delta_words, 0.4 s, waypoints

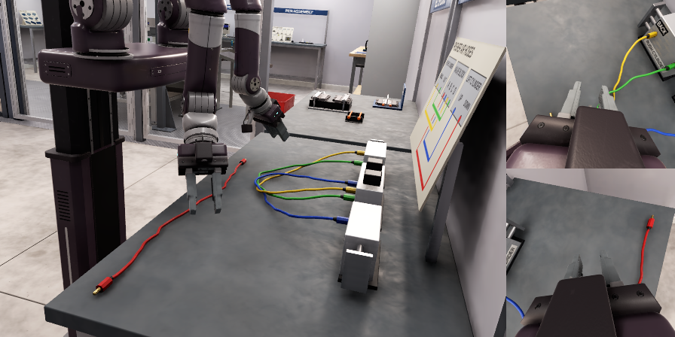R -70 348 744, 15 73 -66, -98 1 -20, 36. L 103 343 1291, 50 74 44, 66 0 -75, 36. Base. Camera 449, 2 34 94, 100 -6 0

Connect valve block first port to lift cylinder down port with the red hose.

R left 131 down 14 near 103 cw 26 L left 100 down 16 near 15 ccw 24 tipleft 1 B500500500
